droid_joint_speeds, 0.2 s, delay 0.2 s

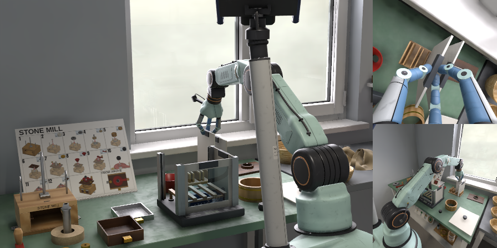R joints 10 40 52 3 53 86, 719 -120 205, 42 -6 -90, -12 -99 1, 12, tips 0 -15 147, 11 8 146, -11 8 146. Torso joints 231. Base. Camera -1037 1006 665, 85 -49 -20, -51 -86 -2

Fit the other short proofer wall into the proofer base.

[0.00, 0.01, -0.05, 0.00, 0.04, 0.00, 1.00, 0.000, 0.000, 0.000, 0.000, 0.000, 0.000, 0.000, 0.000, 0.000, 0.000, 0.000, 0.000, 0.00]
